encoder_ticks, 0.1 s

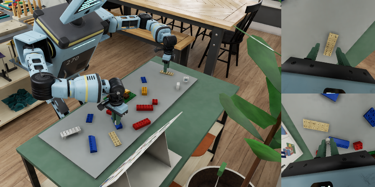R joints 122 34 -99 87 92 -84 -34, 569 -193 77, -1 -1 -100, -100 5 1, 14. L joints 106 73 -82 100 85 -86 -137, 480 445 54, -1 0 -100, -27 96 0, 54. Torso joints 365. Base. Camera 1175 -880 938, -45 66 -60, 81 59 4
3438,2440,927,3044,3096,1098,1657,14,3250,2874,1121,3189,3016,1070,491,54,365,0,0,2048

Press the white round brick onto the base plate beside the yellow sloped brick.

3433,2384,936,3073,3095,1095,1737,0,3242,2876,1119,3172,3010,1081,448,54,365,0,0,2048
